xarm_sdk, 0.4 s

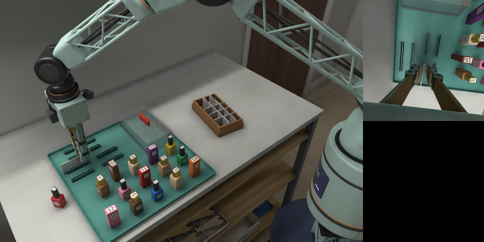R 971 127 61, 0 0 -100, -71 71 0, 20. Base. Camera 528 831 827, 11 -76 -64, -99 -13 -2
arm.set_servo_cartesian([970.9, 127.0, 61.4, 179.8, -0.1, -134.9])
arm.set_gripper_position(96)
base.move(0.0, 0.0, 0.0)

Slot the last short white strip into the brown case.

arm.set_servo_cartesian([970.8, 127.1, 60.4, 179.9, 0.0, -134.9])
arm.set_gripper_position(0)
